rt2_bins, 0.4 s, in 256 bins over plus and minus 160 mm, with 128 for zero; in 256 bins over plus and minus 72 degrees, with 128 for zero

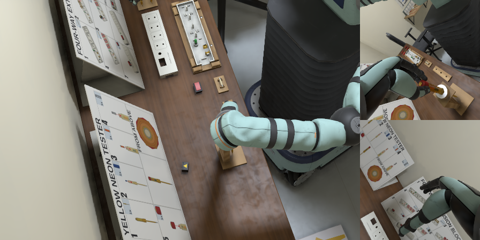R 518 -180 1167, 0 0 -100, 100 0 0, 81, tips 13 -10 103, 18 89 104, 3 90 105. L 525 174 997, 0 0 -100, 51 86 0, 11, tips 12 -27 104, 20 -49 105, 5 -52 106. Base. Camera 922 689 2380, -19 -39 -90, -82 56 -7

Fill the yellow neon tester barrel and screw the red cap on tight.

0 128 128 128 128 128 128 0 128 128 128 128 128 128 128 128 128 127 128 128 129 128 190 199 128 131 128 128 124 128 128 124 128 128 128 128
